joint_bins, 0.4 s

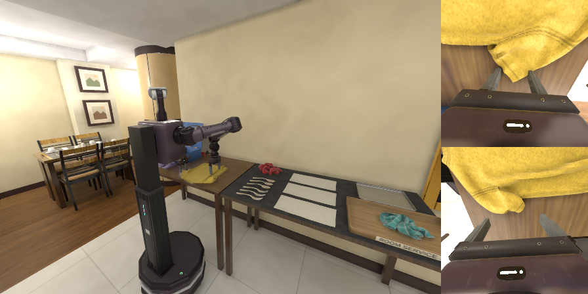R joints 107 43 -126 120 -63 -1 72, 389 -182 92, 0 0 -100, 100 1 0, 110. L joints 92 46 -125 113 -58 -11 64, 380 200 14, -1 0 -100, -100 -1 1, 59. Torso joints 750. Base. Camera -664 -966 656, 80 55 -26, 56 -83 -3

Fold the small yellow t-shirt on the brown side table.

128 128 128 128 128 128 128 254 128 128 128 128 128 128 127 85 128 128 128 128
